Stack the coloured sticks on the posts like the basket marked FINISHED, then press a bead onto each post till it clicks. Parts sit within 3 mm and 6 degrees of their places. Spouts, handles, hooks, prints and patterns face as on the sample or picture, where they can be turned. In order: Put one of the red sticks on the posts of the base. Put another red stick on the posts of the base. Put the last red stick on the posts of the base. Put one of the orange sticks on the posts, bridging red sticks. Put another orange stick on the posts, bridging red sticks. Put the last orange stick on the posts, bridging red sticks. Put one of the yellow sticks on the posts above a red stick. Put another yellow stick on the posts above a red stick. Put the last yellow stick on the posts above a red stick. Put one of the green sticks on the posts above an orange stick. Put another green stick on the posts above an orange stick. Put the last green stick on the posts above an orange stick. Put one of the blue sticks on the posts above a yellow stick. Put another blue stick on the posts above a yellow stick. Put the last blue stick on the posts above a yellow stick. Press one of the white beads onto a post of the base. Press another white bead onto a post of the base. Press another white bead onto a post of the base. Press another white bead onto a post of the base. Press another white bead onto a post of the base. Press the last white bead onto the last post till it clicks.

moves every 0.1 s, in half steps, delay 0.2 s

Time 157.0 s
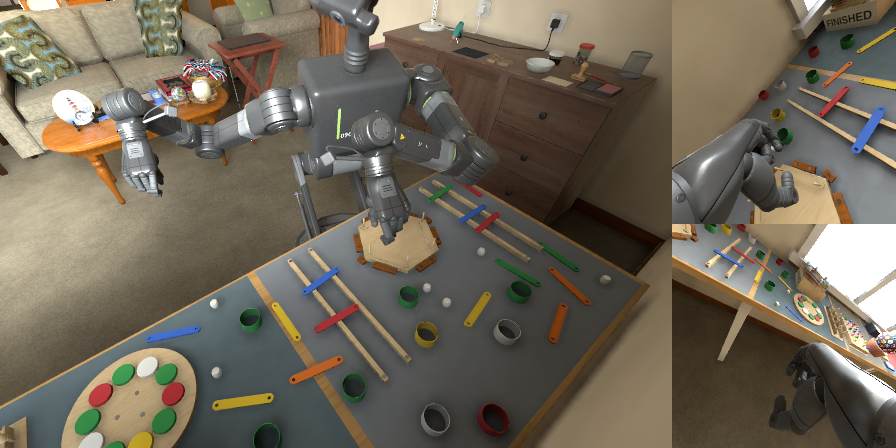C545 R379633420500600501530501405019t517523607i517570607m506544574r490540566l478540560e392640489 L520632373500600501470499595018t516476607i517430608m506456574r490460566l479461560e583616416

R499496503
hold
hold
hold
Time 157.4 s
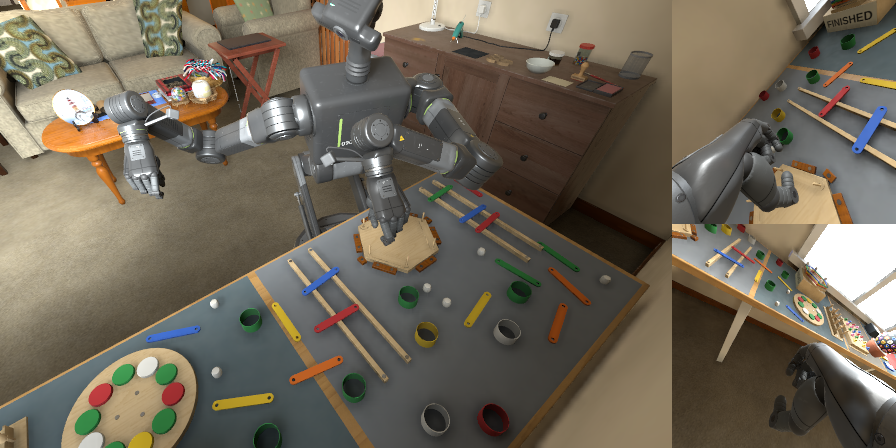C545 R379633420500600500530500405019t517523607i517570607m506544574r490540566l478540560e392640489 L520632374500600500470500595018t516476607i517430608m506456574r490460566l479461560e583616415

R503498501 L512490499e510484501
L523478499e526464502
L549466494e550444507
L571462491e571434517
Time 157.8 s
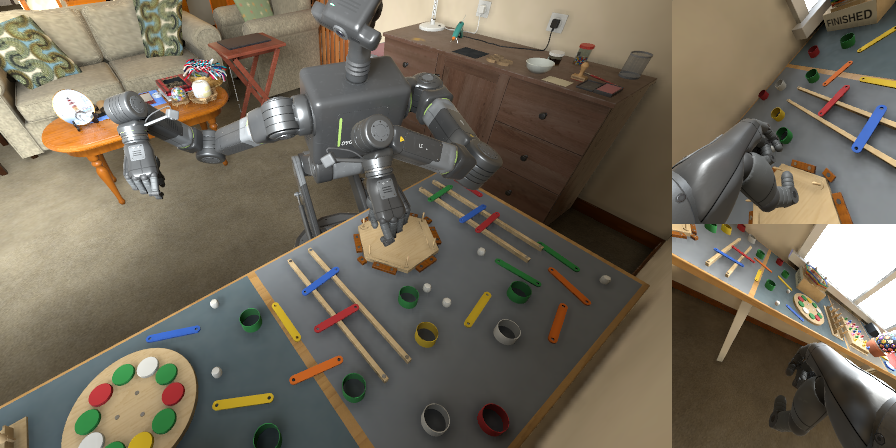C545 R379634420500600500530500405019t517523607i517570607m506544574r490540566l478540560e392640489 L521631373500600500470500595018t516476607i517430608m506456574r490460566l479461560e585613416

L595458488e589422530
L604456487e595416543
L611456487e591430550
L611456487e582456551
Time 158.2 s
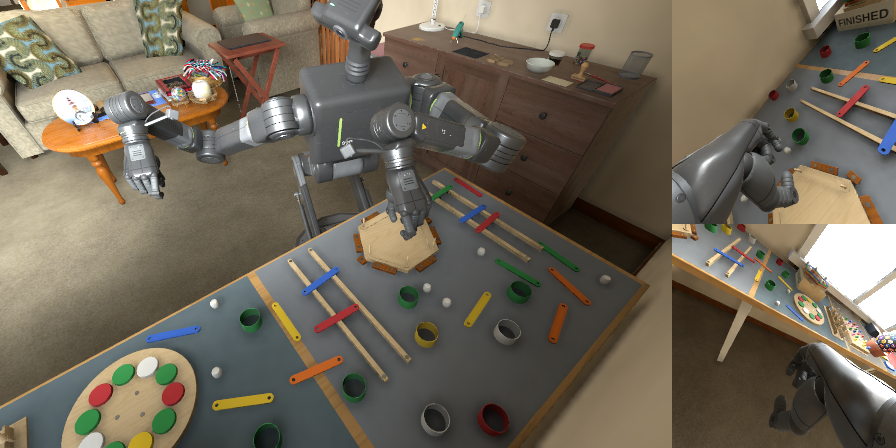C545 R379634420500600500530500405019t517523607i517570607m506544574r490540566l478540560e392641489 L535624371500600500470500595018t516476607i517430608m506456574r490460566l479461560e601599421

L613460485
L612464484
L612466484
L607468487
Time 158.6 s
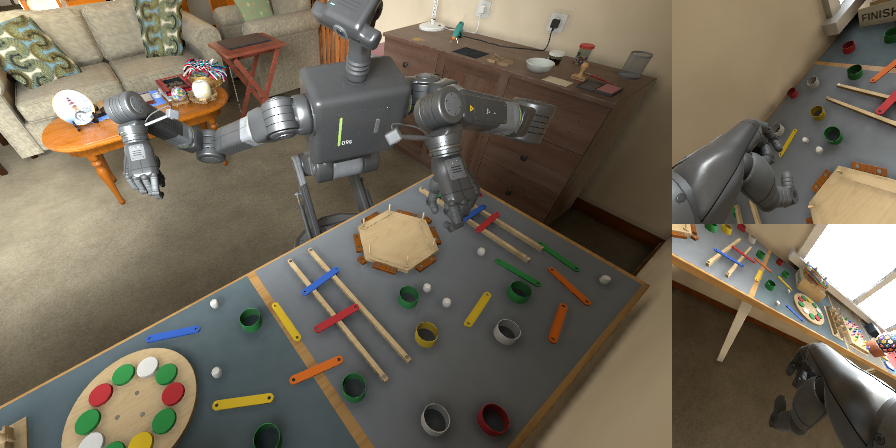C545 R379634420500600500530500405019t517523607i517570607m506544574r490540566l478540560e392641489 L559616368500600500470500595018t516476607i517430608m506456574r490460566l479461560e616593430

L596474489
L575482491
L551494493
L529500497
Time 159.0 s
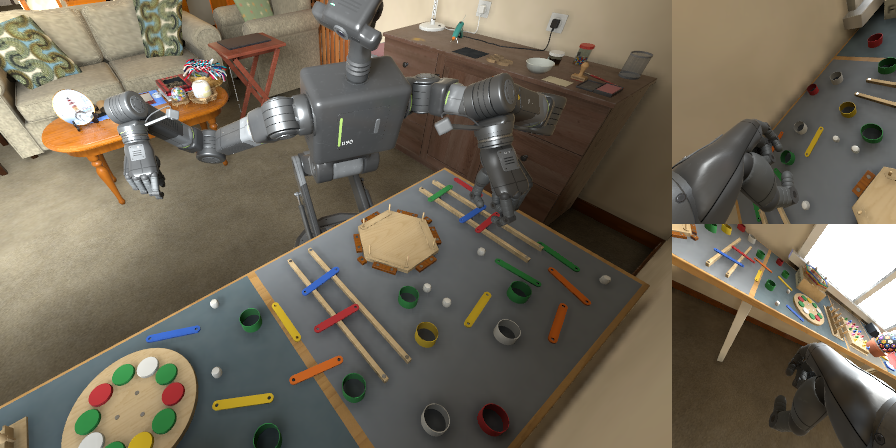C545 R379634420500600500530500405019t517523607i517570607m506544574r490540566l478540560e392640489 L575611365500600500470500595018t516476607i517430608m506456574r490460566l479461560e624593438

L513502501
L506500501
hold
hold
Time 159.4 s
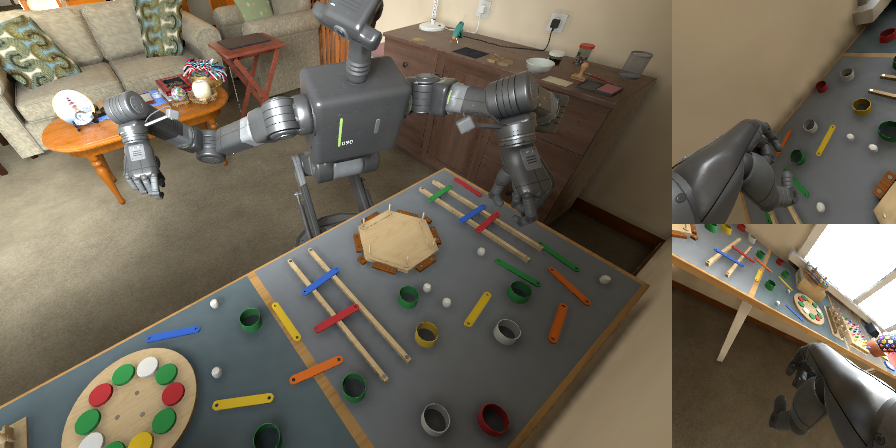C545 R379634420500600500530500405019t517523607i517570607m506544574r490540566l478540560e392641489 L581611365500600500470500595018t516476607i517430608m506456574r490460566l479461560e626594439

hold
hold
L501498504e502494503
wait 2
L501498502
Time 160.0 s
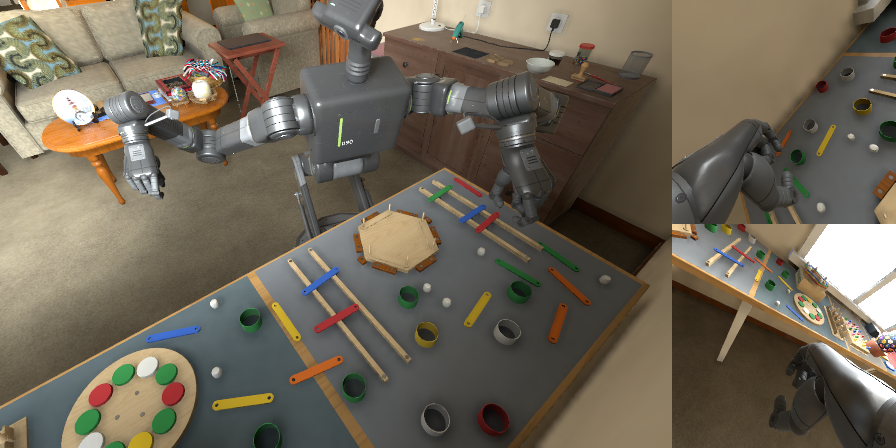C545 R379634420500600500530500405019t517523607i517570607m506544574r490540566l478540560e392641489 L581611365500600500470500595018t516476607i517430608m506456574r490460566l479461560e626593440

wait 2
L506498506
L520498520
L540496538
L551496548e536518541
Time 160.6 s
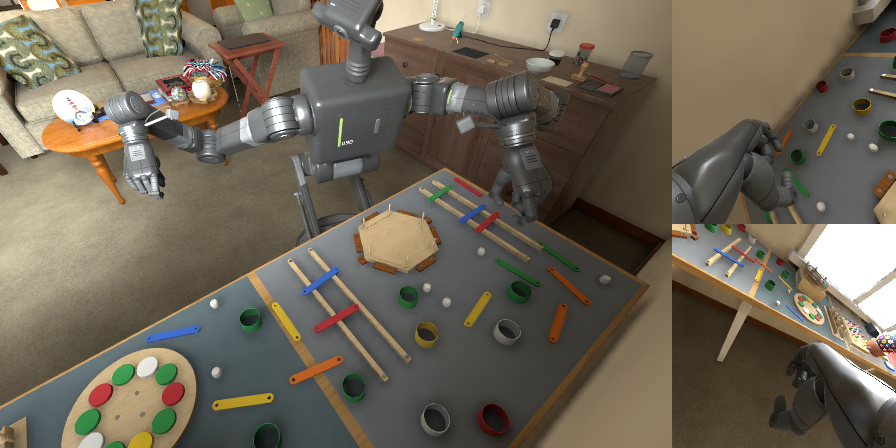C545 R379634420500600500530500405019t517523607i517570607m506544574r490540566l478540560e392641489 L582611366500600500470500595018t516476607i517430608m506456574r490460566l479461560e627594441

L540496538
hold
L503498505
hold
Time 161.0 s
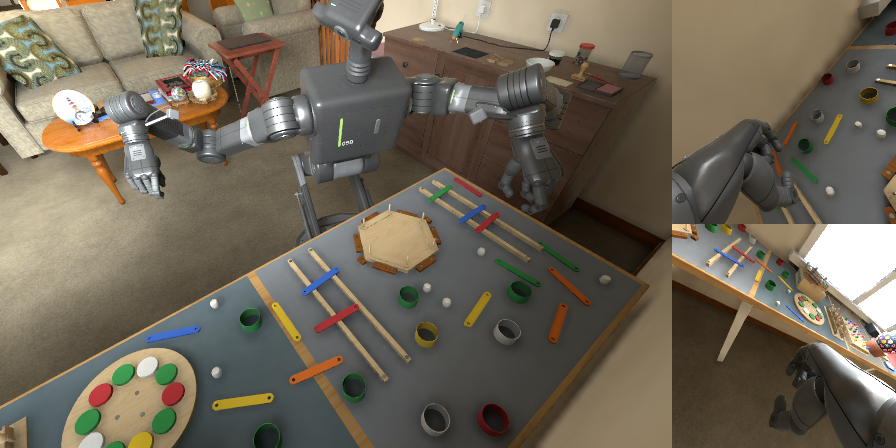C545 R379633420500600500530500405019t517523607i517570607m506544574r490540566l478540560e391641489 L589610373500600500470500595018t516476607i517430608m506456574r490460566l479461560e632596447

hold
L505498511500504500500
L505498523500510500500
L508504541500518500500
